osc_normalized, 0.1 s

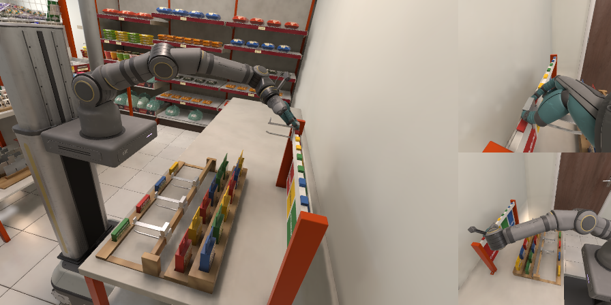R 734 58 1077, 78 -2 -62, -1 -100 2, 14, tips 14 21 104, 14 57 105, 5 38 53. Base. Camera 650 -632 1313, -15 86 -48, 97 23 11

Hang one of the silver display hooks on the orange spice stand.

[0.000, 0.000, 0.000, 0.000, 0.000, 0.000, 0.69, -0.001, -0.059, 0.012, -0.004, 0.061, 0.013, 0.000, 0.000, 0.000, 0.000, 0.000, 0.000]
